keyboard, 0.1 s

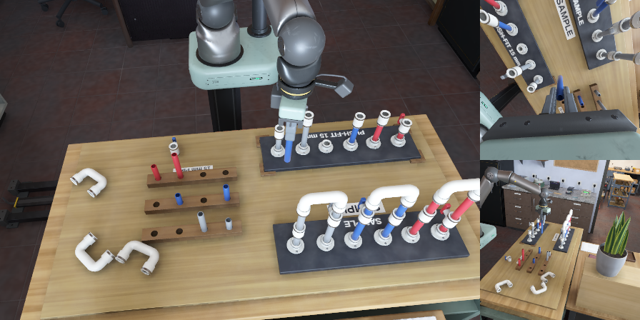R 90 576 508, 0 100 0, -21 0 -98, 13. Base. Camera 803, -3 80 60, 100 4 0

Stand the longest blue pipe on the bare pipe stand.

> d17 f1 w17 e2 x13
